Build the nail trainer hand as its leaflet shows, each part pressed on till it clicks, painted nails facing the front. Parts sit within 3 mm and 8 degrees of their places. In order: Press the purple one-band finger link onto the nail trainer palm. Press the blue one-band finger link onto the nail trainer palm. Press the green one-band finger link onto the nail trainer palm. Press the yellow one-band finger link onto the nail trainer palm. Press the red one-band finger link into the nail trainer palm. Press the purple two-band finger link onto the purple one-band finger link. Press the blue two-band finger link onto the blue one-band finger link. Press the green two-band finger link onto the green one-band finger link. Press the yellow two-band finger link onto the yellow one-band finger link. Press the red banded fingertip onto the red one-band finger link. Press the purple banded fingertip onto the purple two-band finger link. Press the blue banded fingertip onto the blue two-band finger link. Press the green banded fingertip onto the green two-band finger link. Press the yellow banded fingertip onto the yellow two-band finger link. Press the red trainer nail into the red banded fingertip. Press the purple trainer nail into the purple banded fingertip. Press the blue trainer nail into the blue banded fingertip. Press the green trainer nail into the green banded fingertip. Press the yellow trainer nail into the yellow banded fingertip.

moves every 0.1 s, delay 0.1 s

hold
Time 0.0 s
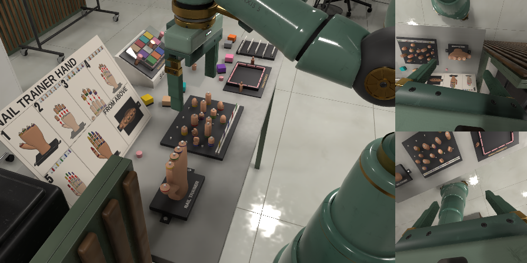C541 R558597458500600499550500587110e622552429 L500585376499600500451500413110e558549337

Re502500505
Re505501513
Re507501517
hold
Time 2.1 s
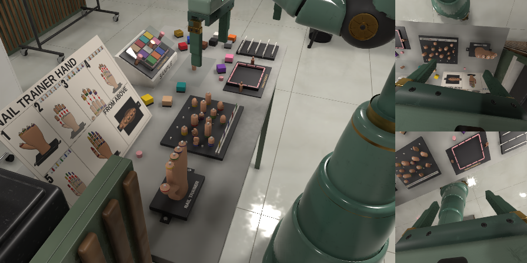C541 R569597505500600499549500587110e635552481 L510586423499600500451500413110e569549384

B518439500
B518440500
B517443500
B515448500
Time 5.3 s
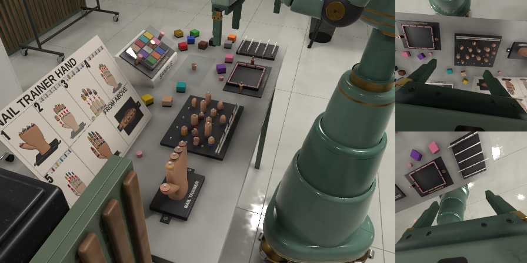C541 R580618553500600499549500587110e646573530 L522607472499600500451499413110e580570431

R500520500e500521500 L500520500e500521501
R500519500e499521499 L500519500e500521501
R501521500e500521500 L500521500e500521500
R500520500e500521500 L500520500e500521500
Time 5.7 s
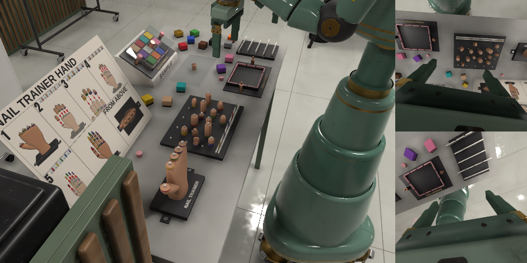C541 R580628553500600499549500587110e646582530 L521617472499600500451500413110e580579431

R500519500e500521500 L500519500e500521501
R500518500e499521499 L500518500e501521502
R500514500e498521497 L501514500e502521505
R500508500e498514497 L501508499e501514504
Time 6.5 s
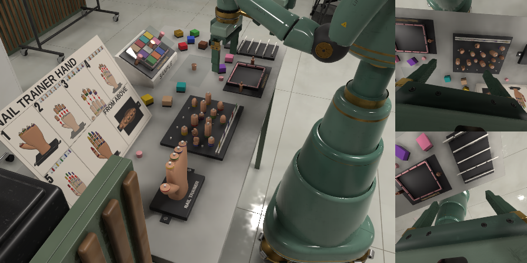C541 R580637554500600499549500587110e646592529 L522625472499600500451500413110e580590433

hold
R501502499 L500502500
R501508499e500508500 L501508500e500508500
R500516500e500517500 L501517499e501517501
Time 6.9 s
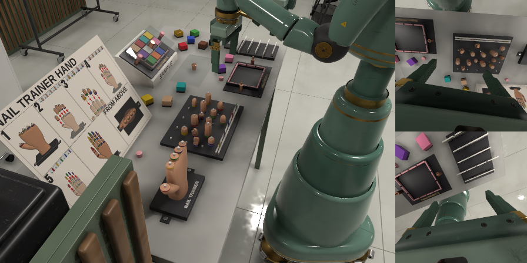C541 R580638553500600499549500587110e646593529 L522627472499600500451500413110e580591432

R500523500e500522501 L500523499e500523500
R500523500e500522501 L500523500e499522499
R501521500e500522500 L500520500e500522501
R500513500e498518498 L500513500e501518504
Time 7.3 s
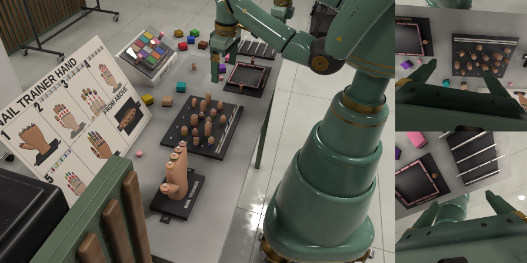C541 R580648554500600499549500587110e646603530 L521637472500600500451499413110e580600432

hold
hold
hold
hold
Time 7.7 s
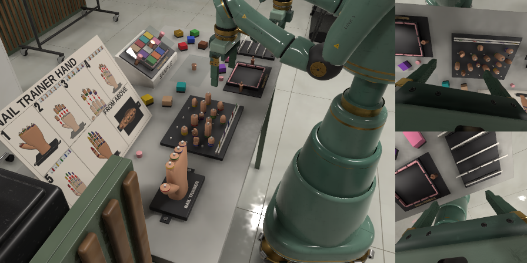C541 R580649554500600499549500587110e646605529 L521638472499600500451500413110e580602433

hold
L499505497500503500460
L497510492500506499460
L493515484500511499460
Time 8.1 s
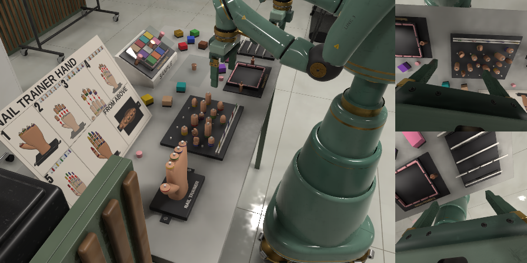C541 R580649554500600499549500587110e646605529 L521640470500600499448500415074e579603431

L490518477501517500460
L486520468501524500461
L483520463500528500500
L484519466500526500500
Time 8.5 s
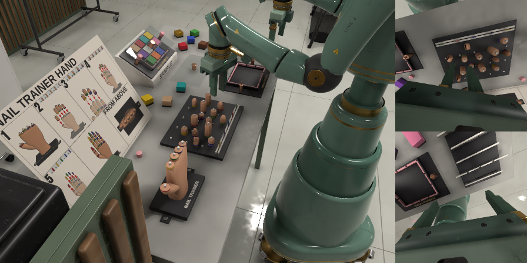C541 R580649554500600499549500587110e646605529 L515648458500600499423500437028e573601415

L487518473501520500500
L491515482501514500500
L495511489500509501500
L498506495500504501500
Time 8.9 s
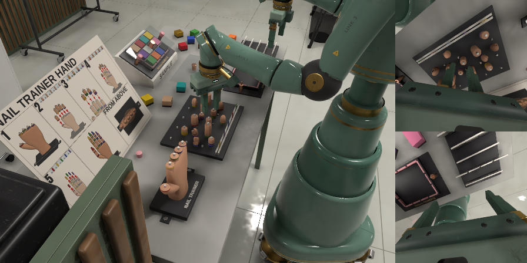C541 R580649554500600499549500587110e646605529 L511655449500600500410500457028e569599407

hold
hold
hold
L500507500
L499515500
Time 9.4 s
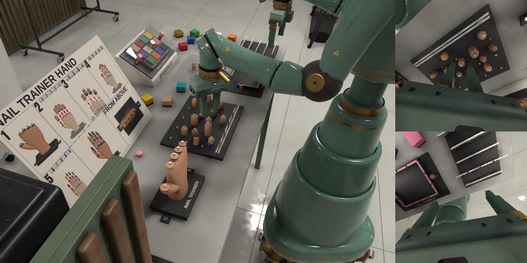C541 R580649554500600499549500587110e646605529 L510656449500600500410500457028e569599406

L499519500
L500518500
L500515500
L500511500
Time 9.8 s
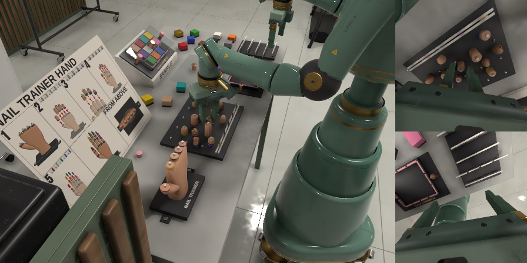C541 R580649554500600499549500587110e646605529 L510664449500600500410500457028e569599407

L501507500
L501503500
hold
hold
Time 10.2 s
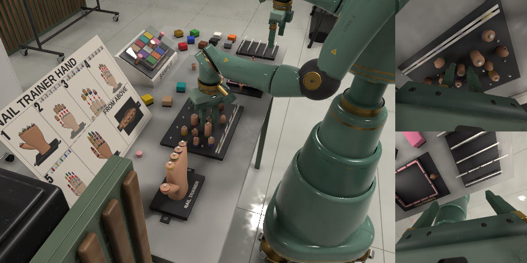C541 R580649554500600499549500587110e646605529 L510666449500600500410500457028e569599408

L500500500500500500472
hold
hold
hold
L500496500
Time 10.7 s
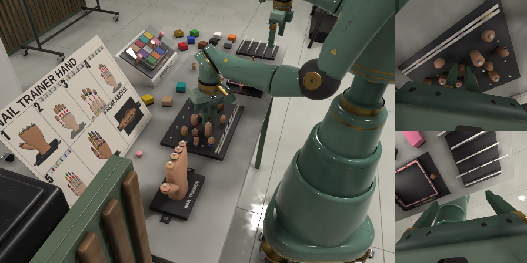C541 R580649554500600499549500587110e646605529 L510667449500600500410500457017e569599408

L500489500
L500482500
L500477500
L500474498500501499500
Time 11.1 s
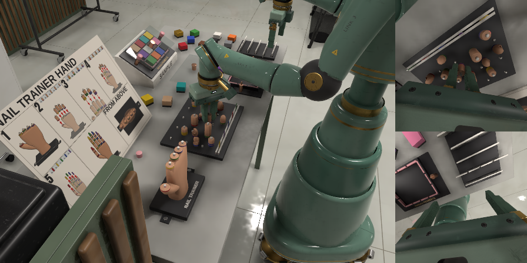C541 R580649554500600499549500587110e646605529 L510660449500600500410500457017e569599407

L498471494500503499500
L496469487500505500500
L493469479500508500500
L491470470500512499500
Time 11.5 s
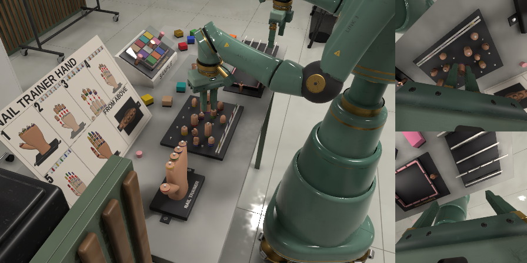C541 R580649554500600499549500587110e646605529 L508646444499600500407500464017e568597402

L488470461500516499500
L486471456500518500500e491485470
L485473455500519500500e492484472
L485475455500519500500e493483472
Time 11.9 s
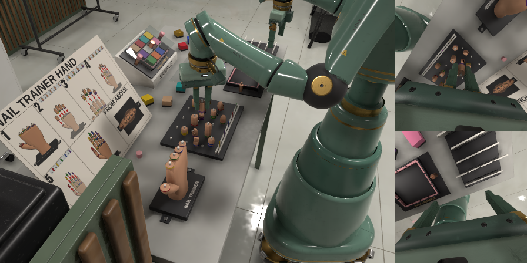C541 R580649553500600499549500587110e646605529 L503634426500600500401500489017e564591389

L485477454500518500500e494482474
L485480454500518500500e495483477
L485483454499519500500e496484481
L487486458499517500500e497487485
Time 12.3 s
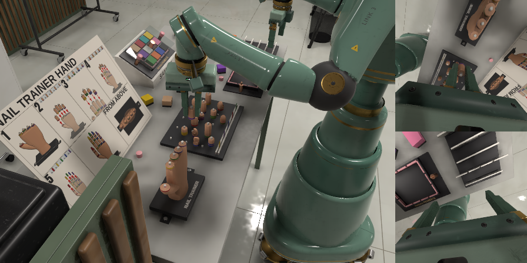C541 R580649553500600499549500587110e646605529 L496625404500600500402500520017e562584379

L490489466500513500500e497490489
L493491476500510500500
L495493485499507500500
L497496492
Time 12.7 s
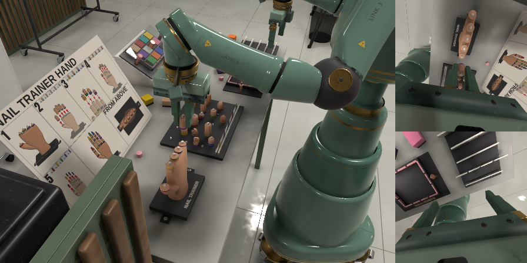C541 R580649553500600499549500587110e646605529 L493621395501600500406501533017e561580375

L499498497500501501500
hold
hold
hold
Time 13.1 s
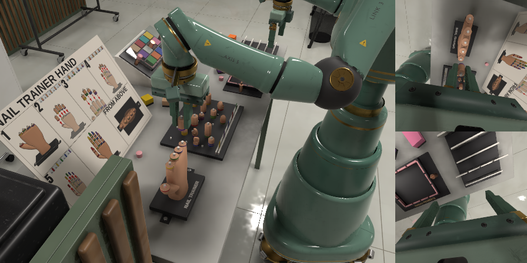C541 R580649553500600499549500587110e646605529 L493621394500600500406500533017e561580375

L500508499
L501515497500500499500
L501517498
L500516499
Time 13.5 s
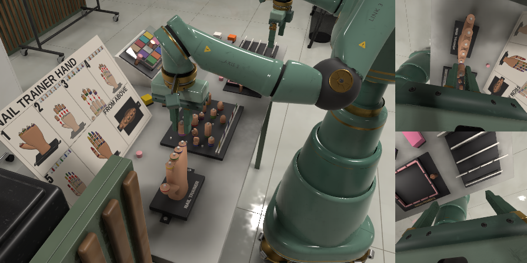C541 R580649553500600499549500587110e646605529 L493626393501600500406501533017e562582377

L500513500
L501510500
L501508500e503506505
L500506500
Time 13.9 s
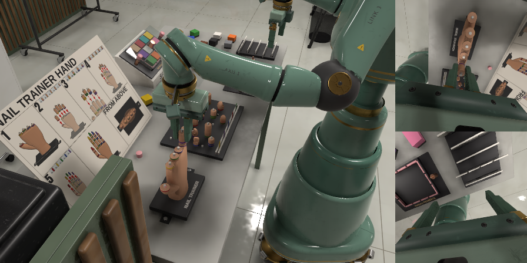C541 R580649554500600499549500587110e646605529 L493631393501600500406501533017e563584379

L501506500
L501504500
L501504500
hold
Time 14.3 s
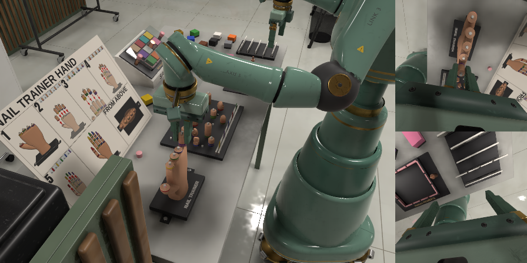C541 R580649554500600499549500587110e646605529 L493632393500600500406500533017e563585379

hold
L501502500
L501501500500500499515
L501500500500500499511
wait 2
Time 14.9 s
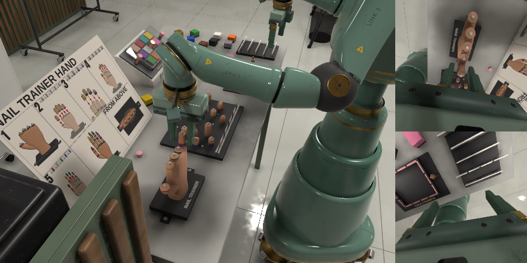C541 R580649553500600499549500587110e646605529 L493632393501600500406501533028e563585379

L500498500
L500491500
L500483500
L500478500
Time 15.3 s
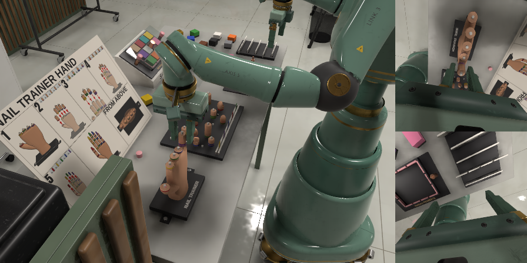C541 R580649554500600499549500587110e646605529 L493629393501600500406501533028e563583378

L500477501
L501481504
L502486509501501500500
L504493519501502500500e498501504
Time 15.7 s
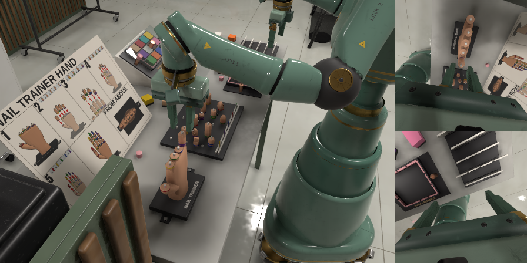C541 R580649553500600499549500587110e646605529 L493621395500600500406500534028e561580375

L506498528500502500500e497505509
L508504540500503500500e496508513
L509510548500503500500e495511518
L509515551500503500500e496514525
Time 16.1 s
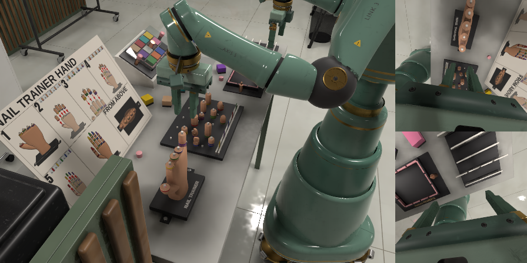C541 R580649554500600500549500587110e646605529 L496622411500600500407500537028e559583380

L510519551500504500500e498516529
L511523552501504500500e500517533
L510525551501504500500e502517534
L510527552501504500500e502516536
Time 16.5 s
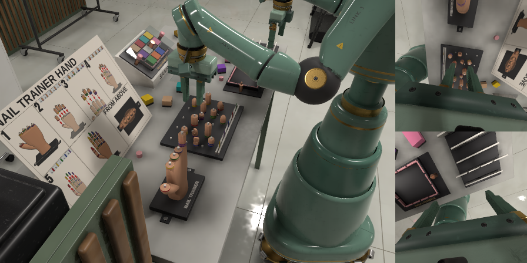C541 R580649554500600500549500587110e646605529 L500632434501600500409501542028e559590394

L510528552500504500500e502513536
L510527551500503501500e502510536
L510526550500503501500
L509525543501503500500
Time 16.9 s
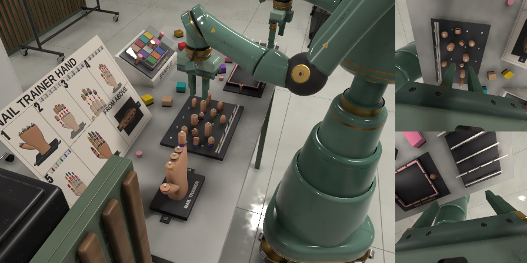C541 R580649554500600499549500587110e646605529 L504644456501600499412501547028e559595410

L507522533501503500500
L505518522
L503514513500501501500
L501507506
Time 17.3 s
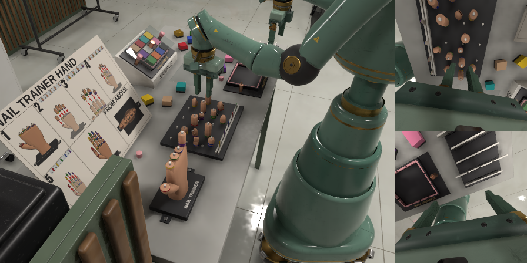C541 R580649554500600499549500587110e646605529 L506652467501600500413501550028e559595418

L500502501
hold
hold
hold
hold
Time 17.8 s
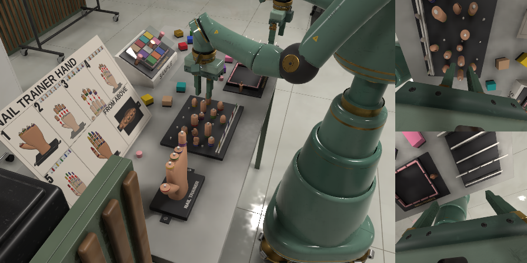C541 R580649554500600499549500587110e646605529 L506653467500600500413501550028e559595418

L500507499
L500515498
L501519498
L501518500
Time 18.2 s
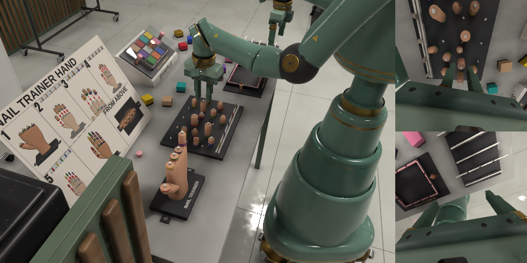C541 R580649554500600499549500587110e646605529 L506658466501600500413501550028e559595418

L500515500
L500511500501500501500
L500507500
hold
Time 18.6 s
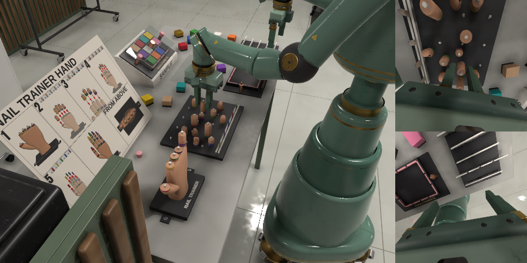C541 R580649554500600499549500587110e646605529 L506664466500600500413500550028e560595419

L501500500
L501500500500500500472
hold
hold
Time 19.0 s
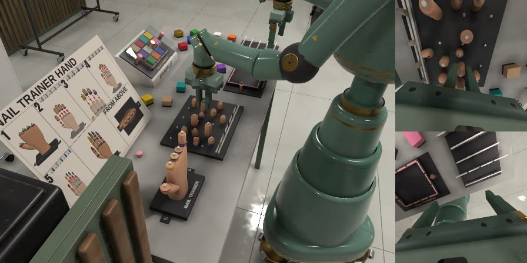C541 R580649554500600499549500587110e646605529 L506664467500600500413500550018e560595419

hold
L500498500
L500492500
L500486500
L500479500
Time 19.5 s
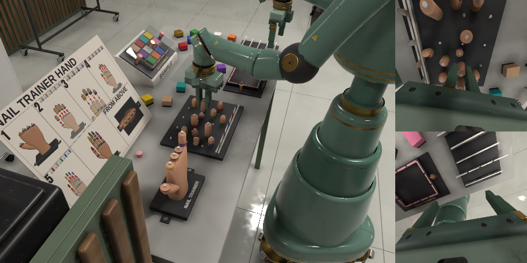C541 R580649554500600499549500587110e646605529 L506661467500600500413500550018e560595418

L500474499
L499472495
L498471491
L497470483500499499500
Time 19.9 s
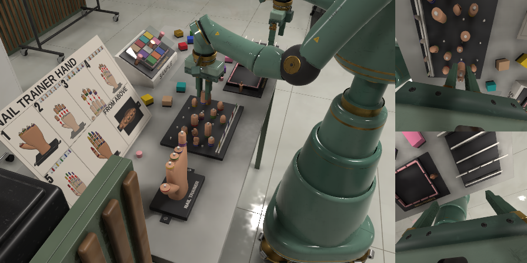C541 R580649554500600499549500587110e646605529 L506650465499600501413499550018e560595415

L495470474500498499500e500499485
L493470463500497499500
L491470456499497500500
L491470452499497500500
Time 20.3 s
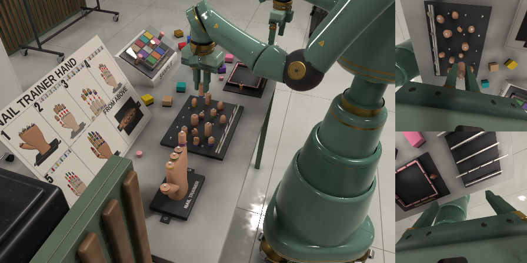C541 R580649554500600499549500587110e646605529 L503636450499600501411499547018e559594405

L490471451499497499500
L491474451500497499500e496486468
L490475451500497499500e497484466
L491478451500497499500e495476460
